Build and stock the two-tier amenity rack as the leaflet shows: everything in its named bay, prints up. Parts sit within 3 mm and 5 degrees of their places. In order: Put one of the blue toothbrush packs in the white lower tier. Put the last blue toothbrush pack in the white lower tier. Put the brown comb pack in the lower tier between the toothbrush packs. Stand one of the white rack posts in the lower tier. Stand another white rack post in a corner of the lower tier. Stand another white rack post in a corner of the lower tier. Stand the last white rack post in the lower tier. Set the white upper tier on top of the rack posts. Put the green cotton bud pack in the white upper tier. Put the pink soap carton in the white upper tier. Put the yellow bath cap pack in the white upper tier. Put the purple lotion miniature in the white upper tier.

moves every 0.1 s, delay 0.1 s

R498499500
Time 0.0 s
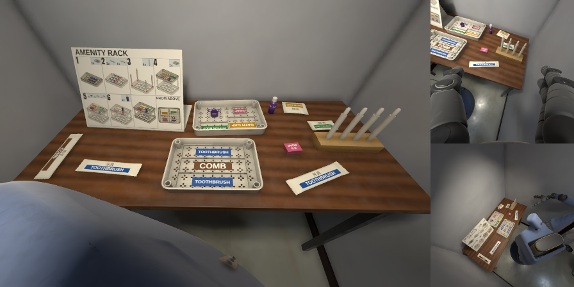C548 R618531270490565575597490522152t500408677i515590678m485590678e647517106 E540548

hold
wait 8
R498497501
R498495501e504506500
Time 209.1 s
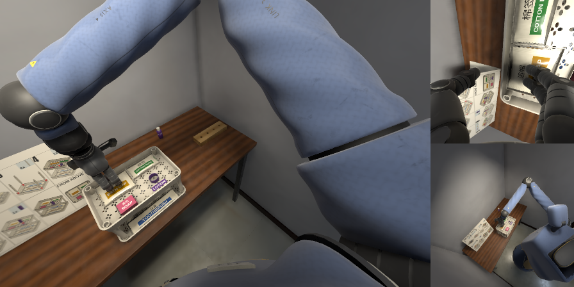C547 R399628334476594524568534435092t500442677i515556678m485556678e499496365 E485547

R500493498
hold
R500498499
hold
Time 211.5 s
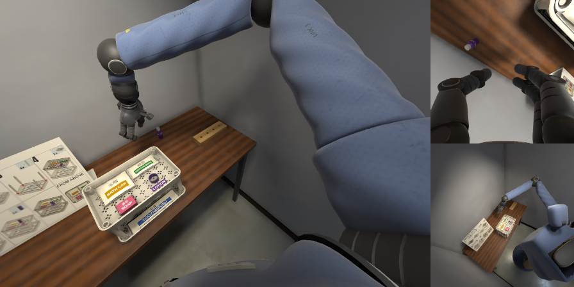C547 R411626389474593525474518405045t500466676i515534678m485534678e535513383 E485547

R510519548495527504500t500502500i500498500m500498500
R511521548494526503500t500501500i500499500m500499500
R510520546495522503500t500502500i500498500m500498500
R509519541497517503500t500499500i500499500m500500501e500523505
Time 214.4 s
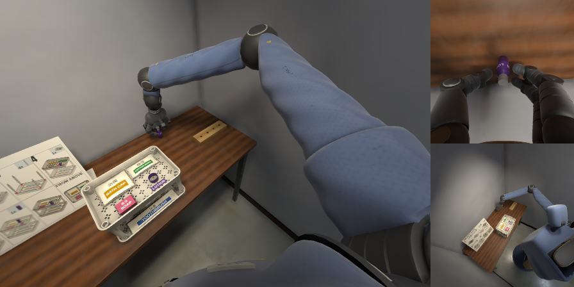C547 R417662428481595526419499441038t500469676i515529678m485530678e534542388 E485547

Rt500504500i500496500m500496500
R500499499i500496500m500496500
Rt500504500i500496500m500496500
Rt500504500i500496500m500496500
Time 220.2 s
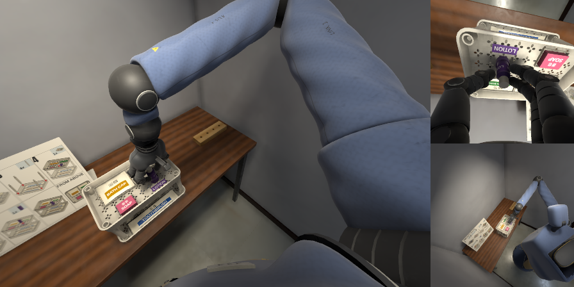C547 R442627334475596514438496421027t500475677i515523678m485524678e544511384 E485547

R499495498t500493500i500507500m500507500
R499487498
R499478499
R500470499t500498500m500502500
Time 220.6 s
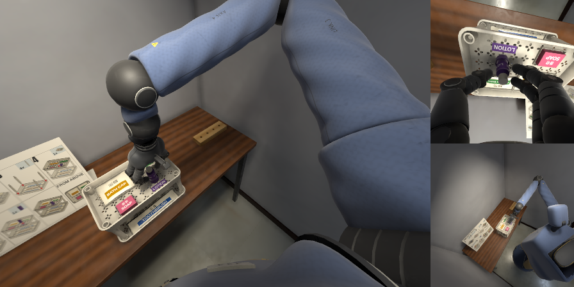C547 R442623334475596514438496421040t500468677i515530678m485530678e544510384 E485547

R501462498t500493500i500507500m500507500
R502455496501500500500t500485500i500515500m500515500e514468488
R506452493502500499500t500482500i500518500m500518500e516463486
R512451488e519462483
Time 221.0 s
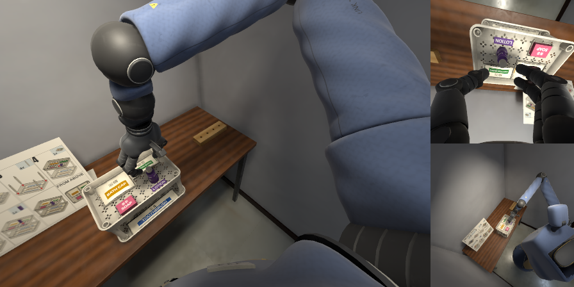C547 R443607333475596516438497421059t500458677i515540678m485540678e548499380 E485547

R519456483501500499500e524458478
R524465480501500499500e527453473
R524477480e523465478
R519488483500500499500
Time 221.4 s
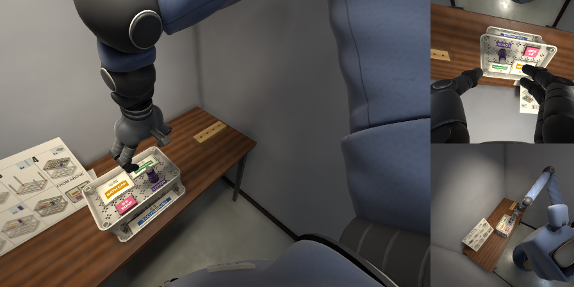C547 R452591327476595518438499421079t500448677i515550678m485550678e557480371 E485547

R511497490
R504500496
hold
hold
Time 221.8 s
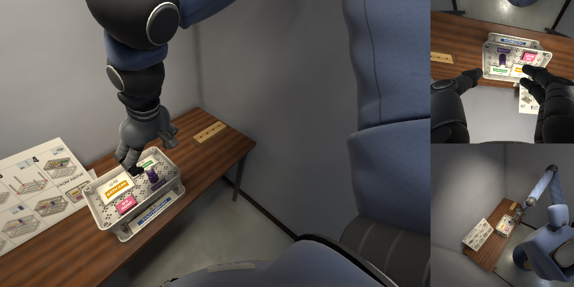C547 R456589324476595518438499421079t500448677i515550678m485550678e560475368 E485547

hold
hold
hold
hold
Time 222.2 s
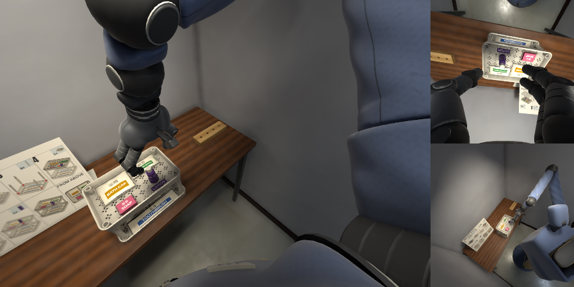C547 R456589324476596517438499421079t500448677i515550678m485550678e560475368 E485547

hold
hold
hold
hold
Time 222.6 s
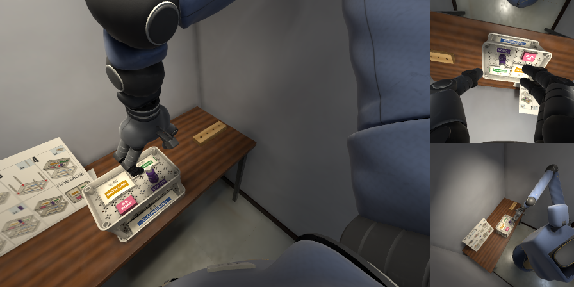C547 R456589324476596517438499421079t500448677i515550678m485550678e561475367 E485547

hold
hold
hold
hold
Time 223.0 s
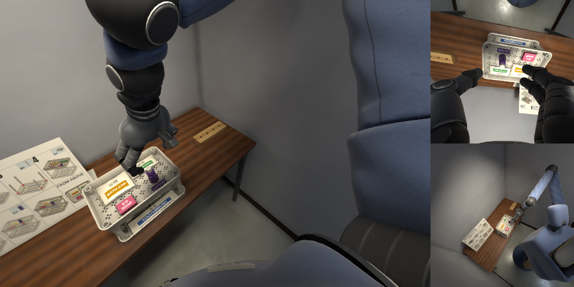C547 R456589324476596517438499421079t500448677i515550678m485550678e561475368 E485547

done
